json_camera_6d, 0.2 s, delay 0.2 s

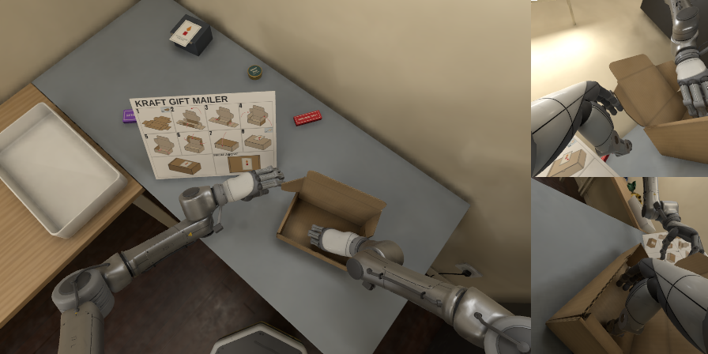R 198 199 997, 6 5 100, -96 -25 8, 70, tips 12 8 134, 25 93 136, 6 94 135, -11 94 131. L 22 30 946, 73 -2 69, -59 48 65, 59, tips 12 -13 134, 25 -88 136, 6 -89 136, -12 -89 131. Base. Camera 1026, -2 -35 -93
{"right": {"position": [0.198, 0.199, 0.997], "rotation": [-0.255, 0.966, -0.033, -0.965, -0.252, 0.076], "gripper": 0.070, "thumb": [0.012, 0.008, 0.134], "index": [0.025, 0.093, 0.136], "middle": [0.006, 0.094, 0.135], "ring": [-0.011, 0.094, 0.131]}, "left": {"position": [0.022, 0.030, 0.946], "rotation": [0.342, 0.879, -0.333, -0.594, 0.477, 0.648], "gripper": 0.059, "thumb": [0.012, -0.013, 0.134], "index": [0.025, -0.088, 0.136], "middle": [0.006, -0.089, 0.136], "ring": [-0.012, -0.089, 0.131]}, "base": [0.000, 0.000, 0.000]}

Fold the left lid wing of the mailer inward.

{"right": {"position": [0.201, 0.202, 1.007], "rotation": [-0.254, 0.967, -0.031, -0.962, -0.249, 0.107], "gripper": 0.070, "thumb": [0.011, 0.008, 0.134], "index": [0.025, 0.093, 0.137], "middle": [0.006, 0.094, 0.135], "ring": [-0.011, 0.094, 0.131]}, "left": {"position": [0.045, 0.062, 0.931], "rotation": [0.533, 0.789, -0.306, -0.534, 0.594, 0.601], "gripper": 0.060, "thumb": [0.012, -0.014, 0.134], "index": [0.024, -0.089, 0.136], "middle": [0.006, -0.089, 0.136], "ring": [-0.012, -0.090, 0.131]}, "base": [0.000, 0.000, 0.000]}
